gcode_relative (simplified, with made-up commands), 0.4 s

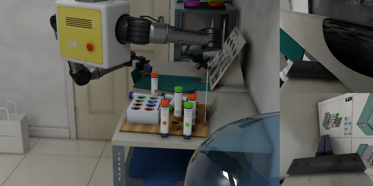R 697 -235 909, 73 -22 -64, 44 -57 69, 0. L 466 11 907, -21 -96 -17, 98 -21 2, 0. Base. Camera -1293 -1208 1528, 76 56 -34, 59 -81 0

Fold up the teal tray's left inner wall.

T1 G91 G1 X-42.5 Y-29.8 Z-1.5 A-0.2 B-0.6 C0.0 S5.0
